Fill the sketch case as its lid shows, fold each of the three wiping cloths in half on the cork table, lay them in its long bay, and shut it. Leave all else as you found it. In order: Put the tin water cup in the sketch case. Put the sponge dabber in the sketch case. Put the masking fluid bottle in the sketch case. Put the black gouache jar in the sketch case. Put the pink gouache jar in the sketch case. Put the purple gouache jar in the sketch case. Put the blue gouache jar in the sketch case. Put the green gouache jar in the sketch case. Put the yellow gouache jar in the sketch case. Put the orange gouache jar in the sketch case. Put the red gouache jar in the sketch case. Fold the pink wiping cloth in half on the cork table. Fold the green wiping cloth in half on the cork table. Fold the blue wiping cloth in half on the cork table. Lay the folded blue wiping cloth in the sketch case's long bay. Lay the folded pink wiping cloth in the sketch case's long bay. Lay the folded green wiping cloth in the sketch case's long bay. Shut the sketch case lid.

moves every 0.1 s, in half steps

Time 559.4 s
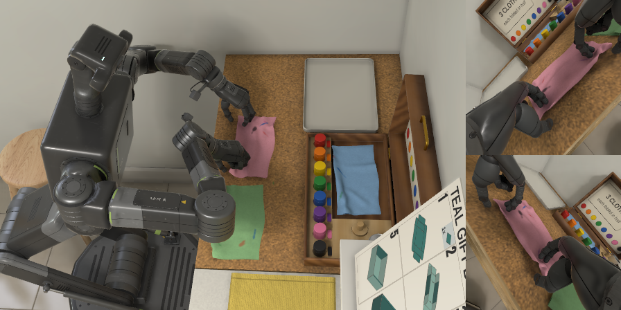C550 R465855533503600500594497533032t515523624i524570626m506570626r491540566l479539559e460795448 L470855580502600499406503534032t515477624i524430626m506430625r490459566l479461559e392836637

R497508498 L497508498
hold
L498504499
L498502499
Rm501500500
R498500499 Lm500500501
L498500499
Rt500500501 Lt500501501
hold
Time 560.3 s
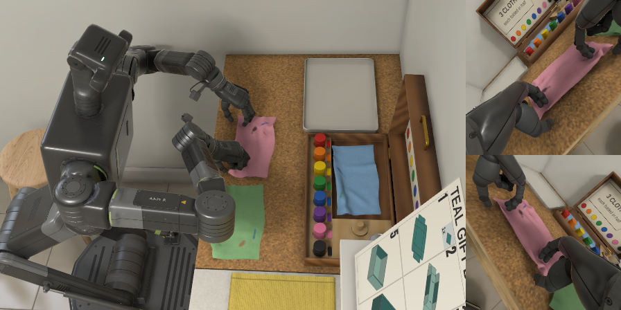C550 R465855533503600501594497533032t515524625i523570626m507570625r491540566l479539559e460796448 L470855580503600499406503534032t515476625i524430626m506430626r490459566l479461559e391836637

Rm500501500
hold
R499500497t500504500i500497500m499497500 Lt500497500i500503500m500504500
R503500499t500507500i500494500m499495500 L502502497t500494500i500506500m500506500
R507500500m500495500 L505500496
R511500502500500500500t500508499i500494500m500495500 L508500495t500492500i500506500m500506500
R513500502t500504499i500499500m500499500 L510500495t501494498i500502499m500502499
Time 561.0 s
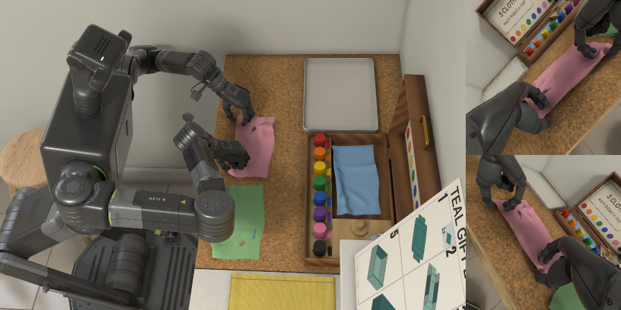C550 R466855533502600500594498533020t515529625i524563626m506564625r491540566l479539559e460795448 L471855579502600499406502534021t515473625i524437626m506437626r490459566l479461559e393836637

R512500503t501508498i500497499m500497499r499501499 L512500496t501491498i500504499m500504499r500500499l500500499
R511498502t501511497i500496498m500496498r500500497l500500498 L512500496t501486496i499506498m500506498r500500497l500500497
Rt501512496i499495498m500495498 L508498495t501488497l501500497
R501498498t501508498r500500497l500500497 Lr500500497
Rr500500497 Lr500500497l501499497
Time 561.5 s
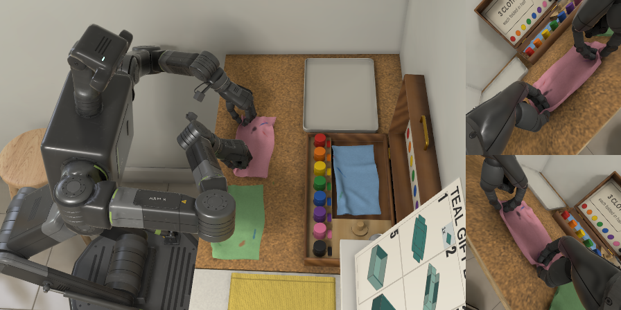C550 R468855534503600500594497533006t516539622i523561624m506559623r490540563l479540556e460795448 L473856579502600499406502534001t516459622i523443624m506443624r490460563l479461556e395836637

Rr500500497l501500498 Lt499500500
Rt500504499i500496500m500499500r500500497l501501498 Lt499502501i500500501r500500497
Rr500500497l500501498 Lt499504502i501499501m500499501r500499497l500499498
Rt500501500l500500498 Lr500499498
Rt500499501m500500501r500501498l500500498 Lt500503501r500499500l500499500
Rt499497501i500501500l500501498 Lr500500502l500500502
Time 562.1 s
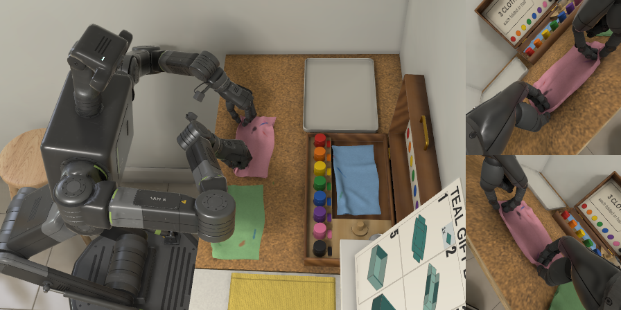C550 R468855534503600500594497533002t516541622i523557624m506559624r491540559l479540553e460795448 L473855579502600499406503534005t515463623i524442624m506442624r490459559l479459553e395836637

Rr499502500l500501500 Lr500500503l500501503
Rl500500501
Rt500498501r499501502l500499502 Lt500501501r500500502l500501502
Rt500499500r500500503l500499502 Lt500500501
Rt500504499i500498500m500498500r500500502 Lt500495499i500502500m500502500
